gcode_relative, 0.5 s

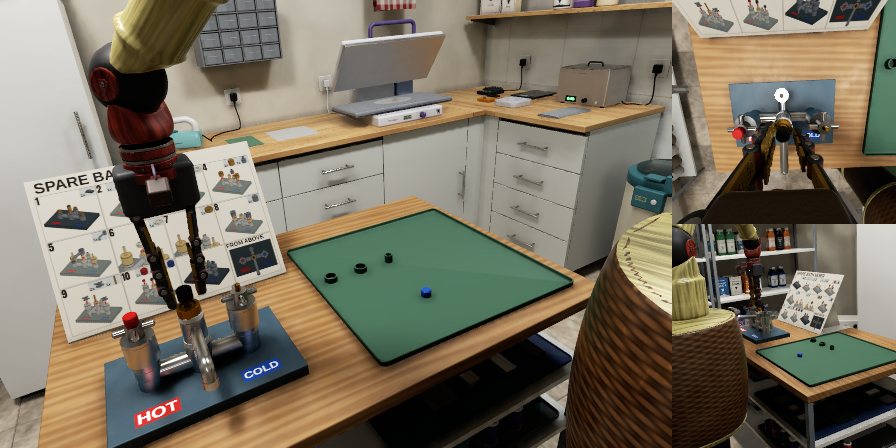R 543 460 167, 0 0 -100, -8 -100 0, 29. Base. Camera -20 533 486, 78 -46 -42, -54 -84 -7

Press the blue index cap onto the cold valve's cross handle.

G91 G1 X-0.7 Y-1.2 Z15.3 A0.0 B0.0 C0.0 S32.0
